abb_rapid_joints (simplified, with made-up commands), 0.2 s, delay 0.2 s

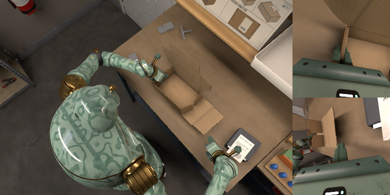R joints 1 55 10 121 114 -85 46, 421 -292 88, 35 64 -69, 12 -76 -64, 0. L joints 52 39 -60 121 63 -100 101, 499 130 45, 53 -16 -83, 1 -98 19, 9. Torso joints 307. Base. Camera 159 -331 1225, 14 34 -93, 77 -63 -12
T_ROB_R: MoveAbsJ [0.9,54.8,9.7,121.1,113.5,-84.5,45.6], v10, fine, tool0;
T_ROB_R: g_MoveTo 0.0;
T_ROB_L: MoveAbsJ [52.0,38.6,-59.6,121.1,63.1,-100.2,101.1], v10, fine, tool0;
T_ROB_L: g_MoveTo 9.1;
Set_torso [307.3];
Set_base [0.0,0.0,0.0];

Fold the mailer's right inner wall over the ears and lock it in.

T_ROB_R: MoveAbsJ [23.2,55.8,-11.1,120.0,116.3,-88.7,60.5], v500, fine, tool0;
T_ROB_L: MoveAbsJ [51.8,38.7,-59.6,121.1,63.0,-99.8,100.9], v10, fine, tool0;
T_ROB_L: g_MoveTo 6.2;
Set_base [0.0,0.1,0.0];
